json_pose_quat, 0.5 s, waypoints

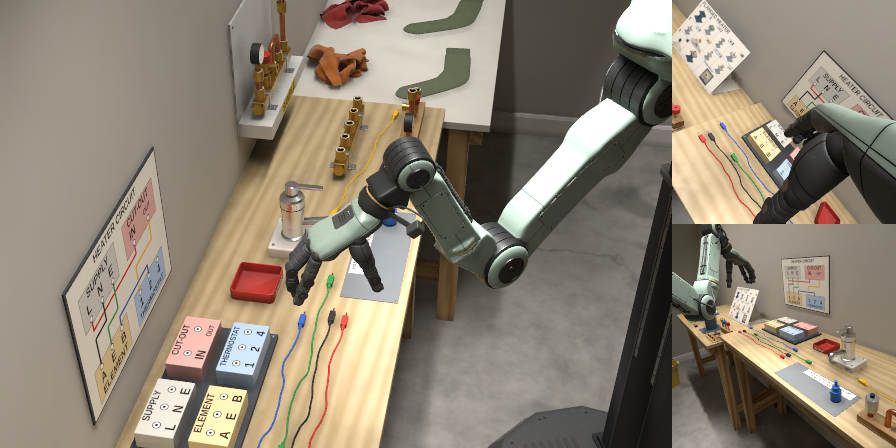R 688 198 345, 0 0 -100, 100 0 0, 115, tips 19 -13 148, 27 125 149, 5 126 150, -16 126 145. Base. Camera 906 1448 1471, -14 -78 -61, -98 18 -1
{"arm": {"position": [0.688, 0.198, 0.345], "rotation": [0.000, 0.707, 0.707, 0.000], "gripper": 0.115, "thumb": [0.019, -0.013, 0.148], "index": [0.027, 0.125, 0.149], "middle": [0.005, 0.126, 0.150], "ring": [-0.016, 0.126, 0.145]}, "base": [0.000, 0.000, 0.000]}

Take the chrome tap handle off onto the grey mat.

{"arm": {"position": [0.687, 0.198, 0.347]}, "base": [0.039, 0.000, 0.000]}
